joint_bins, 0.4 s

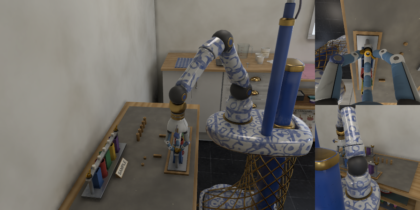R joints -45 27 6 100 -3 52 80, 362 359 1017, 1 1 -100, 89 -46 0, 28, tips 0 -22 147, 20 11 147, -19 11 146. Torso joints 590. Base. Camera 271 1263 1681, 17 -88 -45, -98 -17 -4

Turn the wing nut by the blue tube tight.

117 127 116 129 134 128 180 46 128 128 128 128 128 128 128 128 128 128 128 128 128
